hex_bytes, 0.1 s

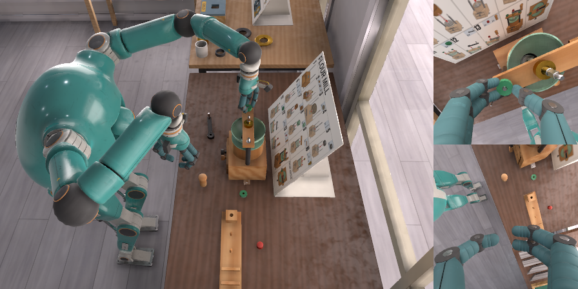R -142 875 627, 0 100 0, 95 0 -33, 19, tips 0 -19 129, 12 17 131, -12 17 130. L 76 980 941, -1 100 -1, -49 -1 -87, 18, tips 0 18 145, 12 -18 146, -12 -16 146. Base. Camera 1221, -3 79 62, 100 3 0

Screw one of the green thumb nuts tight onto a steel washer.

800800800800800800DA68008008008008008008008008008007FF7F78017FE870F9E800800800800800800800800800800800800
